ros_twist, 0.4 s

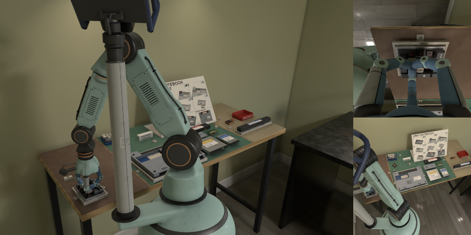R 180 306 884, 0 1 -100, 98 -20 0, 0, tips 0 -8 133, 7 4 133, -7 4 133. Base. Camera -849 326 1617, 86 -32 -39, -33 -94 3

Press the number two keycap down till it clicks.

twist: {linear: {x: 0.000, y: 0.000, z: -0.020}, angular: {x: 0.00, y: 0.00, z: 0.00}}
gripper: {position: 0.011}
thumb: {thumb_x: 0.000, thumb_y: 0.019, thumb_z: -0.016}
index: {index_x: -0.023, index_y: -0.012, index_z: -0.028}
middle: {middle_x: 0.026, middle_y: -0.014, middle_z: -0.028}
cmd_vel: {linear: {x: 0.000, y: 0.000}, angular: {z: 0.000}}
